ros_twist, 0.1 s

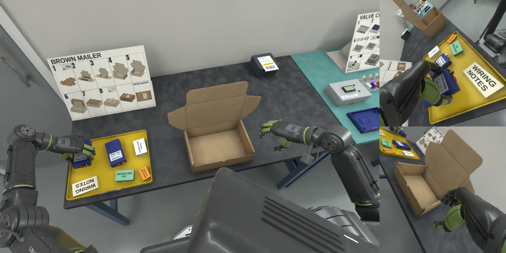R 369 -312 160, 15 14 -98, 82 53 20, 56, tips 15 11 125, 21 82 126, 4 82 125, -13 82 121, -27 85 109. L 503 421 76, -1 1 -100, -5 100 1, 61, tips 16 -9 124, 24 -85 126, 7 -85 125, -9 -41 57, -21 -40 53. Base. Camera 66 58 848, 53 -11 -84, -22 -98 -1

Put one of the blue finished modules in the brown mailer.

right_twist: {linear: {x: 0.000, y: 0.000, z: 0.000}, angular: {x: 0.00, y: 0.00, z: 0.00}}
right_gripper: {position: 0.055}
right_thumb: {thumb_x: 0.000, thumb_y: 0.000, thumb_z: 0.000}
right_index: {index_x: 0.000, index_y: 0.000, index_z: 0.000}
right_middle: {middle_x: 0.000, middle_y: 0.000, middle_z: 0.000}
right_ring: {ring_x: 0.000, ring_y: 0.000, ring_z: 0.000}
right_little: {little_x: 0.000, little_y: 0.000, little_z: 0.000}
left_twist: {linear: {x: -0.071, y: -0.246, z: 0.044}, angular: {x: 0.04, y: -0.01, z: -0.08}}
left_gripper: {position: 0.046}
left_thumb: {thumb_x: 0.000, thumb_y: 0.000, thumb_z: 0.000}
left_index: {index_x: 0.000, index_y: 0.000, index_z: 0.000}
left_middle: {middle_x: 0.000, middle_y: 0.000, middle_z: 0.000}
left_ring: {ring_x: 0.000, ring_y: 0.000, ring_z: 0.000}
left_little: {little_x: 0.000, little_y: 0.000, little_z: 0.000}
cmd_vel: {linear: {x: 0.000, y: 0.000}, angular: {z: 0.00}}
